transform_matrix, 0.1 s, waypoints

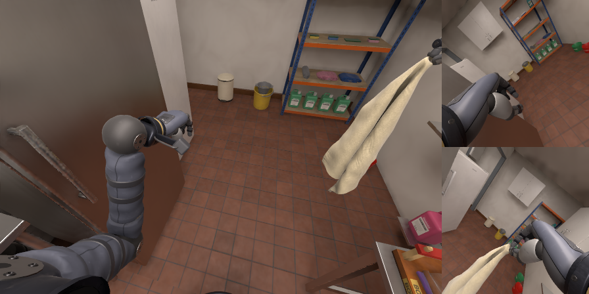R 554 -276 581, 47 16 -87, 82 28 50, 0, tips 16 40 124, 17 55 125, 7 45 63, -10 43 56, -22 41 51. L 495 216 327, 36 -4 -93, -92 12 -36, 8, tips 15 -31 125, 15 -63 125, 7 -43 74, -10 -40 66, -21 -39 60. Base. Head 14 45. Camera 130 20 689, 69 17 -71, 24 -97 0
right matrix: -0.318 0.822 0.473 0.554 0.948 0.276 0.156 -0.276 -0.002 0.498 -0.867 0.581; gripper: 0.000; thumb: 0.016 0.040 0.124; index: 0.017 0.055 0.125; middle: 0.007 0.045 0.063; ring: -0.010 0.043 0.056; little: -0.022 0.041 0.051
left matrix: -0.127 -0.924 0.361 0.495 -0.992 0.120 -0.042 0.216 -0.005 -0.363 -0.932 0.327; gripper: 0.008; thumb: 0.015 -0.031 0.125; index: 0.015 -0.063 0.125; middle: 0.007 -0.043 0.074; ring: -0.010 -0.040 0.066; little: -0.021 -0.039 0.060
base: 0.000 0.000 0.000
head: 0.244 0.784

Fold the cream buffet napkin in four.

right matrix: -0.319 0.824 0.467 0.554 0.948 0.278 0.157 -0.276 0.000 0.493 -0.870 0.581; thumb: 0.017 0.053 0.119; index: 0.019 0.042 0.119; middle: 0.006 0.045 0.063; little: -0.021 0.042 0.053
left matrix: -0.126 -0.925 0.358 0.495 -0.992 0.121 -0.036 0.216 -0.010 -0.360 -0.933 0.327; thumb: 0.015 -0.030 0.125; index: 0.015 -0.064 0.126; ring: -0.010 -0.041 0.066
base: 0.031 0.000 0.000
